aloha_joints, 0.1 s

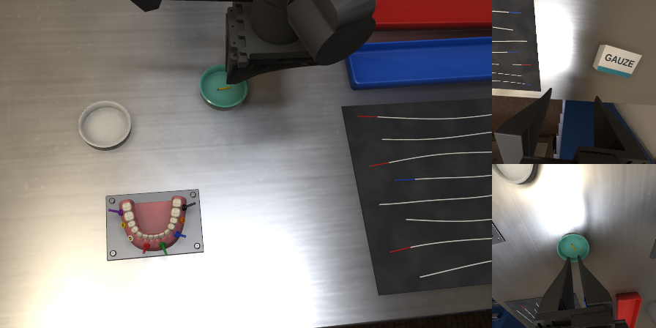R joints 27 -13 134 57 89 -67, 249 -244 44, 3 4 -100, -100 -7 -3, 14. L joints 1 26 74 81 91 1, 399 296 114, -2 2 -100, 1 100 2, 75. Camera 566 -287 564, -36 10 -93, 1 99 11
[0.020, 0.461, 1.285, 1.419, 1.591, 0.011, 1.00, 0.473, -0.234, 2.336, 0.997, 1.549, -1.167, 0.18]

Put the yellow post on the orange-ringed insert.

[0.020, 0.461, 1.285, 1.419, 1.591, 0.011, 1.00, 0.482, -0.259, 2.361, 0.996, 1.545, -1.277, 0.18]
